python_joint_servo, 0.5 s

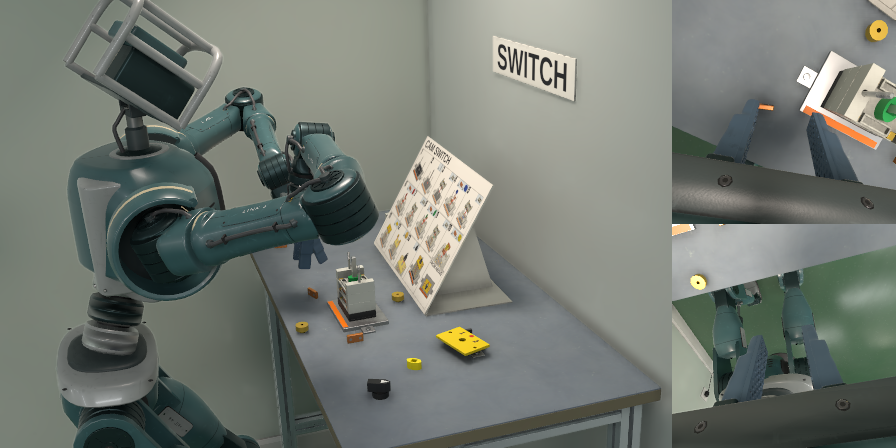R joints 111 41 -89 128 -59 92 -92, 276 -120 1022, -17 -1 -99, 0 -100 1, 33. L joints 105 45 -109 139 71 -83 -69, 356 160 910, 33 8 -94, 27 -96 1, 45. Torso joints 347. Base. Camera 29 -1456 1586, 21 91 -35, 97 -25 -7
right.servo_j([1.941, 0.716, -1.558, 2.236, -1.022, 1.611, -1.609])
right.gripper.move(0.033)
left.servo_j([1.825, 0.784, -1.902, 2.417, 1.242, -1.447, -1.206])
left.gripper.move(0.045)
torso.move(0.347)
base.move(0.000, 0.000, 0.000)

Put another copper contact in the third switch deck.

right.servo_j([1.943, 0.716, -1.557, 2.235, -1.020, 1.612, -1.609])
left.servo_j([1.693, 0.814, -2.032, 2.434, 1.009, -1.411, -1.078])
